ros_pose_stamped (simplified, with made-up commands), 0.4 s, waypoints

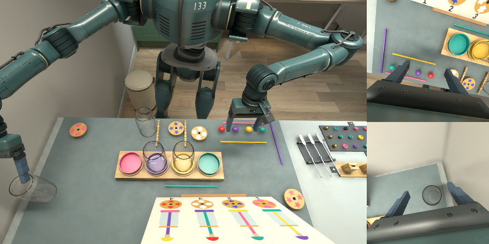R 749 -337 213, 62 16 -77, 25 -97 0, 95. L 393 292 164, 17 5 -98, 26 -97 0, 88. Base. Camera 770 156 726, -52 -11 -84, -24 97 2
right_pose: {position: {x: 0.7487, y: -0.3374, z: 0.2129}, orientation: {x: -0.934, y: -0.118, z: -0.335, w: 0.042}}
right_gripper: {position: 0.0955}
left_pose: {position: {x: 0.3926, y: 0.2918, z: 0.1643}, orientation: {x: -0.988, y: -0.130, z: -0.088, w: 0.012}}
left_gripper: {position: 0.0877}
base: {forward: 0.0000, left: 0.0000, turn_left: 0.000}

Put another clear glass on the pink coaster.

right_pose: {position: {x: 0.7521, y: -0.3426, z: 0.1726}, orientation: {x: -0.933, y: -0.111, z: -0.340, w: 0.043}}
left_pose: {position: {x: 0.3923, y: 0.2916, z: 0.1643}, orientation: {x: -0.988, y: -0.130, z: -0.088, w: 0.012}}
